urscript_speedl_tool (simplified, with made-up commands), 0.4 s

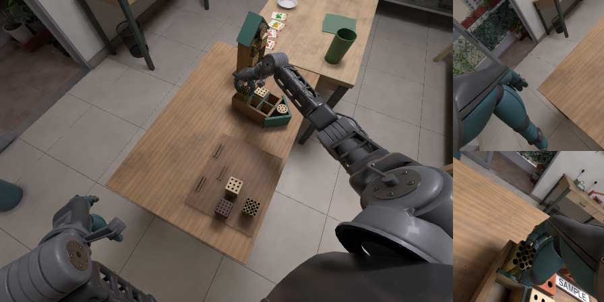R 83 690 631, -1 100 0, -80 -1 59, 49, tips 15 14 124, 24 78 125, 6 78 125, -10 42 56. L -290 476 43, 0 100 0, 71 0 -70, 96, tips 15 12 123, 21 -106 124, 4 -106 125, -13 -107 122. Base. Camera 794, 0 91 42, 100 0 0

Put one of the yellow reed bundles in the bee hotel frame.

right: speedl(in_tool([0.000, 0.000, 0.041, 0.00, 0.00, 0.00]), a=5)
right: rq_move(165)
right: set_thumb([0.000, 0.000, 0.000])
right: set_index([0.000, 0.000, 0.000])
right: set_middle([0.000, 0.000, 0.000])
right: set_ring([0.000, 0.000, 0.000])
left: speedl(in_tool([0.000, 0.000, 0.000, 0.00, 0.00, 0.00]), a=5)
left: rq_move(0)
left: set_thumb([0.000, 0.000, 0.000])
left: set_index([0.000, 0.000, 0.000])
left: set_middle([0.000, 0.000, 0.000])
left: set_ring([0.000, 0.000, 0.000])
set_base([0.000, 0.000, 0.000])
